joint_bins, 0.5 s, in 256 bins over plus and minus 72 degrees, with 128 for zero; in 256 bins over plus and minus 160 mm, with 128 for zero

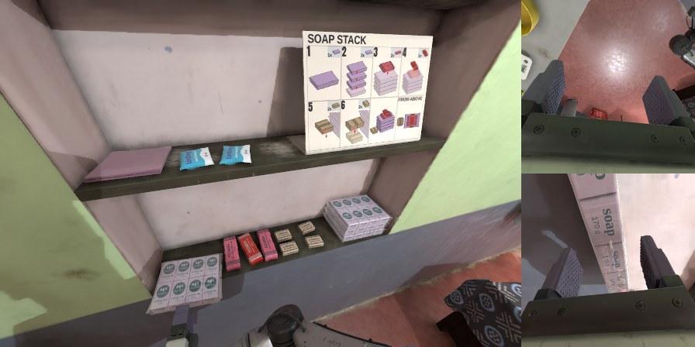R joints 40 2 -83 69 -46 -102 14, 557 -29 19, 84 -54 0, 0 0 100, 70. L joints -32 127 38 99 120 -85 29, 486 388 409, 0 0 -100, 0 -100 0, 94. Torso joints 466. Head -42 33. Camera 226 -60 716, 62 -57 -54, -67 -74 0

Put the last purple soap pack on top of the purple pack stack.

132 130 132 119 131 139 132 190 128 128 128 128 128 128 128 255 128 128 128
